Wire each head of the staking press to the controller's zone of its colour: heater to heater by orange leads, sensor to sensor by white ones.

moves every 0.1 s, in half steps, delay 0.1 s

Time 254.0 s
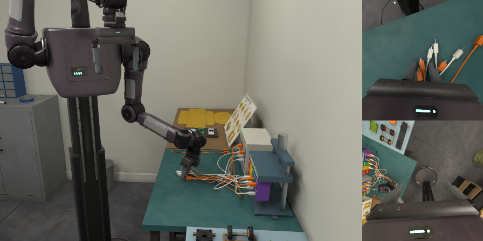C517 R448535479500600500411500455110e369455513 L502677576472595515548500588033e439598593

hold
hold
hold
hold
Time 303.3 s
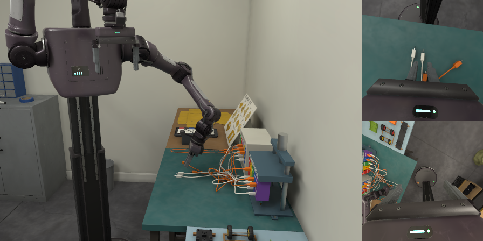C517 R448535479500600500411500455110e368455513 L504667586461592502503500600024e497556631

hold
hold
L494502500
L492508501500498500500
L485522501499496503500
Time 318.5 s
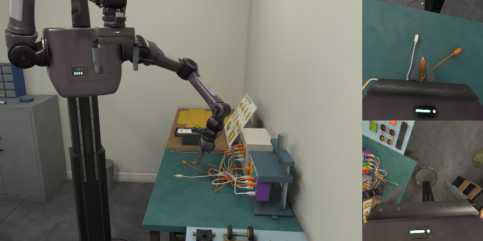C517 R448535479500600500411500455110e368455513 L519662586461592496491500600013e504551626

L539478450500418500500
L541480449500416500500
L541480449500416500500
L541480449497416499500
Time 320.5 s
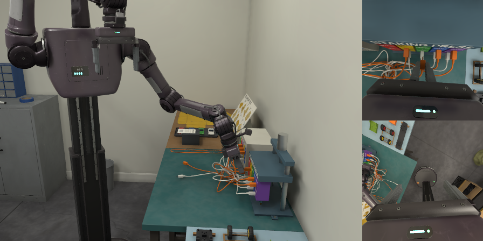C517 R448535479500600500411500455110e368455513 L564649533540591497492500400013e485587601

L501506502
hold
hold
hold
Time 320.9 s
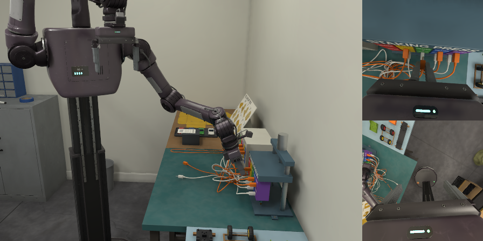C517 R448535479500600500411500455110e368455513 L565650533541591497493500400013e486587601

hold
hold
L496496501500500500500
hold
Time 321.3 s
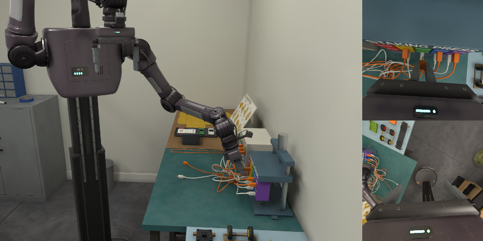C517 R448535479500600500411500455110e368455513 L565650533541591497493500400013e486587601

hold
L501498502
L503498503
L507496502
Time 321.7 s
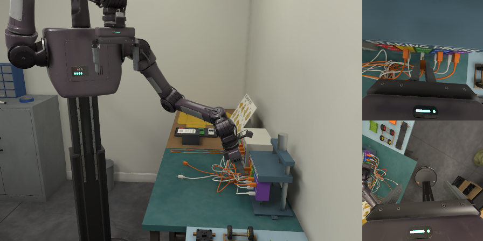C517 R448535479500600500411500455110e368455513 L565650533541591497493500400013e486587601

L509496501
L511496500
L511498500
L511498502
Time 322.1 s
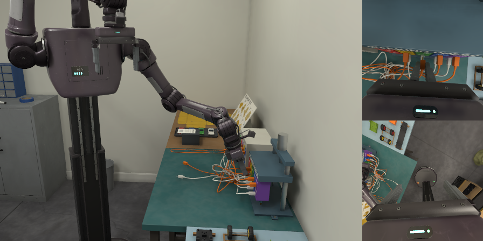C517 R448535479500600500411500455110e368455513 L567650533541591497493500400013e487586600

L513496502
L515496499
L516496498
L522496501
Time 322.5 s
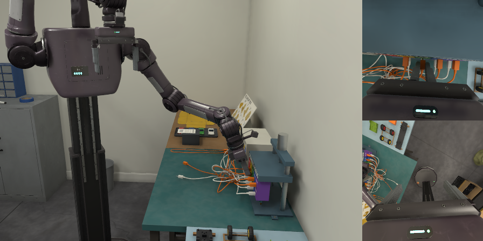C517 R447535479500600500411500455110e368455513 L570650533540592497493500400013e489586598

L528496500
L532496499
L532496499
L533496498
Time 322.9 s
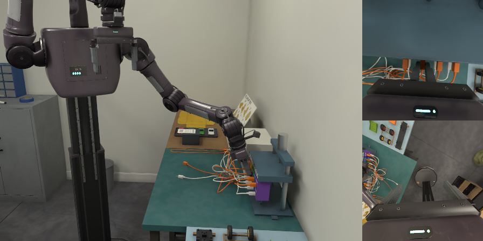C517 R446534479500600500411500455110e369455513 L571650533539592498493501400013e490585595

L532496499
L523496500
L513496502
L503496501
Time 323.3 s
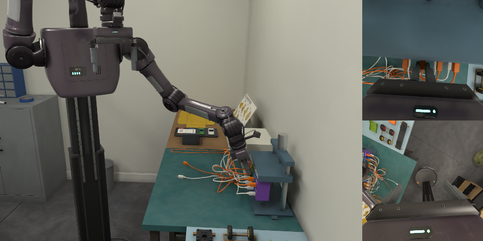C517 R447535479500600500411500455110e369455513 L571650533539592498493501400013e490585595

L494496502
L494496502
hold
hold
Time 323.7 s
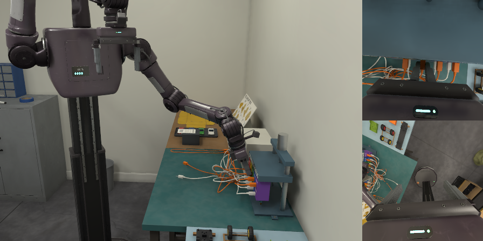C517 R448535479499600500411500455110e369455513 L571650533540592497493500400013e489586597

hold
L494496502499498498511
hold
L494496502
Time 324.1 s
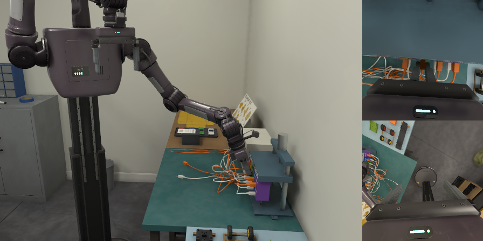C517 R448535479500600500411500455110e368455513 L571651533541591497493500400017e489585598

hold
hold
L494492500
L492484501
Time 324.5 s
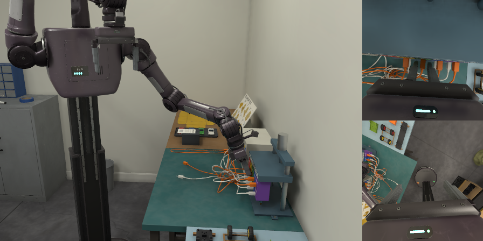C517 R448535479500600500411500455110e368455513 L570650533541591497494500400024e488586598

L482470502500498500500
L470460507500492500500
L461466516500476500500
L453482523500458500500
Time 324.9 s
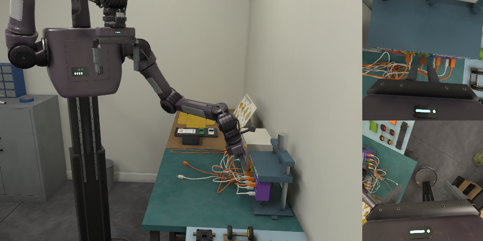C517 R448535479500600500411500455110e368455513 L566644534541591499499499400024e485587599

L446502533501440502500
L442516538501428502500
L437522542501420502500
L437522542500418500500
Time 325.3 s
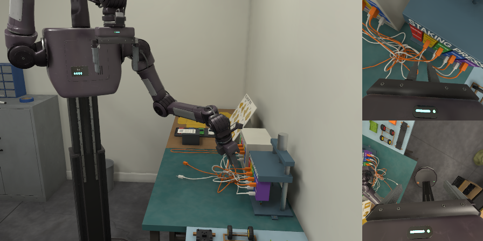C517 R448535479500600500411500455110e368455513 L553646543534592521552500415024e475593599

L434522541500420500500
L435522543500420500500
L435522543500418500500
L435522543500418500500
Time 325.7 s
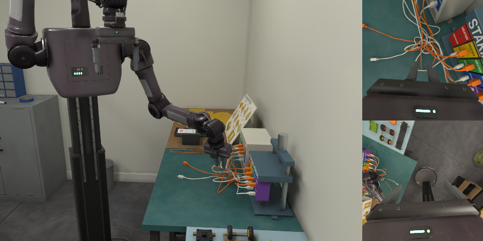C517 R448535479500600500411500455110e368455513 L539651552516592536592500461024e469595598

L434522541498420501500e463512486
L434520541498420501500
L434520541500420500500
L436522540500420500500
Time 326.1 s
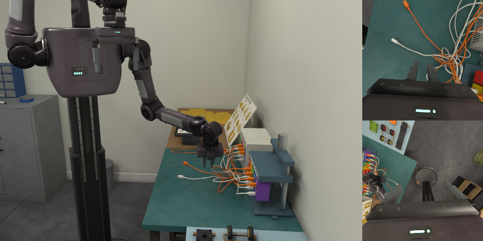C517 R448535479500600500411500455110e368455513 L527655560494592538599500515024e462597597

L436522540500418500500
L436522540499420498500
L436522540499422498500
L439520537500426500500
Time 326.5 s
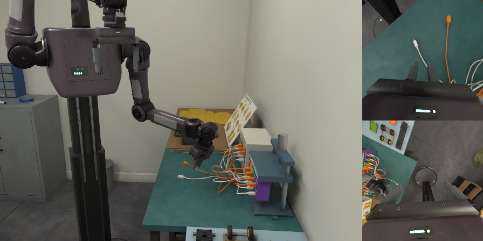C517 R448535479500600500411500455110e368455513 L512661570472593525566500575024e448598597

L452520530500440500500
L465518521500456500500
L479512512500476500500
L491506505500490500500
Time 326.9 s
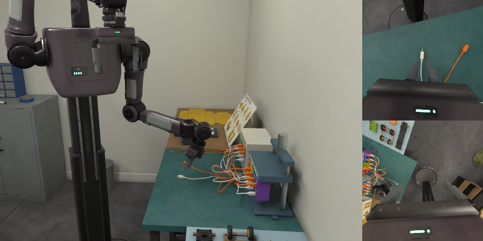C517 R448535479500600500411500455110e369455513 L504665575465593513536500593024e440598595

hold
hold
hold
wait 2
L496504499501502497500
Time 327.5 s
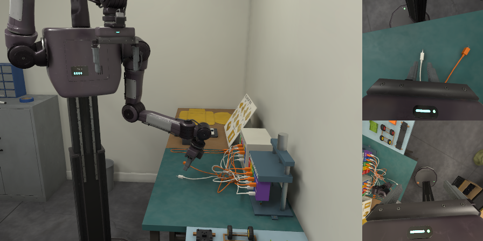C517 R448535479500600500411500455110e369455513 L504666575464593513535500594024e440598594

L491510499
L484524502
L479538506
L477544506
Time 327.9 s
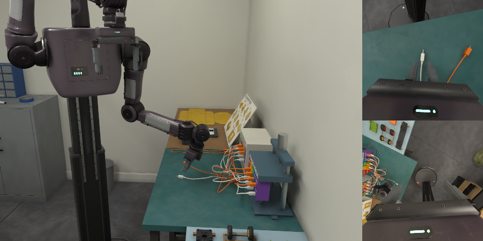C517 R448535479500600500411500455110e369455513 L502670576465593514536500593024e438598594

L477542506
L483528506
L491514503
L496506501
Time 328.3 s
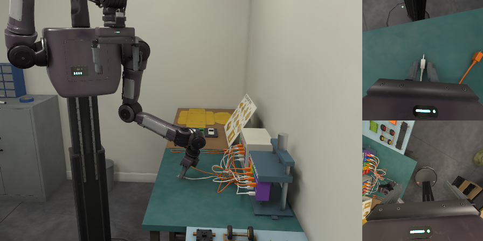C517 R448535479500600500411500455110e369455513 L498678577465593514536500593024e436598592

hold
hold
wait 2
L496498501500502500476
hold
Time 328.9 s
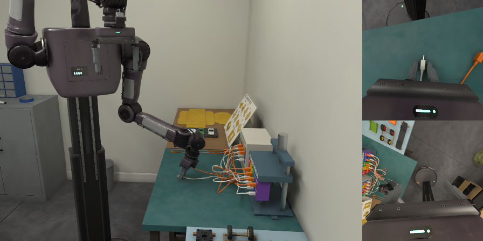C517 R448535479500600500411500455110e369455513 L498678577465593514536500593024e436598592

L498498501500500500500
hold
hold
hold
L498492501
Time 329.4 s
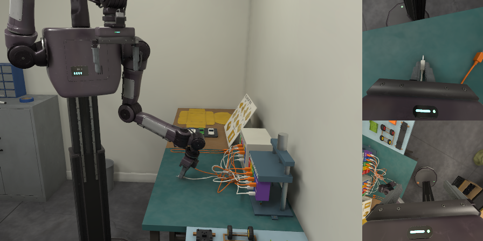C517 R448535479500600500411500455110e369455513 L498678577465593514536500593011e436598592

L500484500
L502460499
L504428499e509496535
L504408499500502500500e512494545
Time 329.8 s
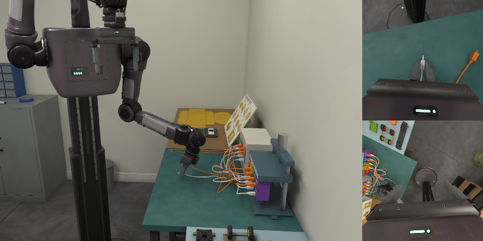C517 R448535479500600500411500455110e369455513 L499669577466593514536499593011e436597596

L506406498501504502500e513494542
L514418497501516502500
L527438492501536502500
L543458489501556502500
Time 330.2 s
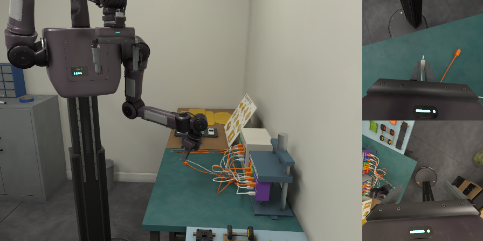C517 R448535479500600500411500455110e369455513 L503652575468593519549499587011e441596604

L556474484500572500500
L561484482500582500500
L563488481500584500500
L564488483500584500500
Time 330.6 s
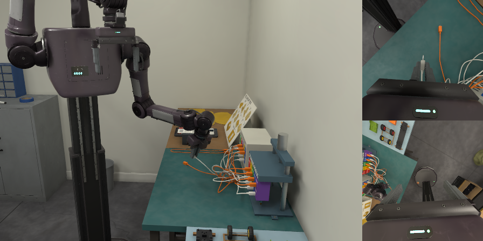C517 R448535479500600500411500455110e369455513 L515648572481592533586500551011e450596606

L564488483500584500500
L563486481500584500500
L563486481499584498500
L565488479499584498500
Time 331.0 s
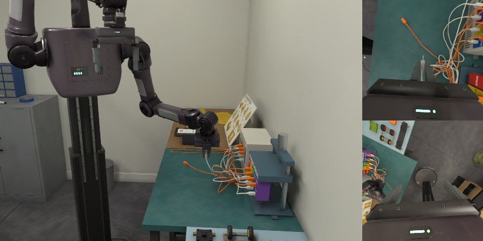C517 R448535479500600500411500455110e368455513 L529646567504592539599500489011e459595607

L565488479500584500500
L565488480500584500500
L563486481499584498500
L563488481499584498500
